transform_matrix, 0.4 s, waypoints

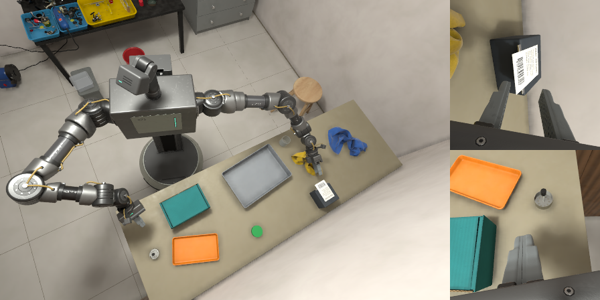R 550 -138 170, 56 32 -77, 50 -87 0, 0. L 422 883 125, 85 29 -44, 50 -14 86, 38. Base. Camera 630 86 1367, -31 19 -93, 17 97 14
right matrix: 0.666 0.495 0.558 0.550 0.381 -0.869 0.317 -0.138 0.642 0.002 -0.767 0.170; gripper: 0.000
left matrix: -0.184 0.496 0.849 0.422 0.948 -0.138 0.286 0.883 0.259 0.857 -0.445 0.125; gripper: 0.038
base: 0.000 0.000 0.000

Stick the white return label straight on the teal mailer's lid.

right matrix: 0.666 0.495 0.557 0.551 0.381 -0.869 0.317 -0.137 0.641 0.001 -0.768 0.169; gripper: 0.004
left matrix: -0.307 0.354 0.883 0.460 0.952 0.106 0.289 0.894 0.008 0.929 -0.370 0.092
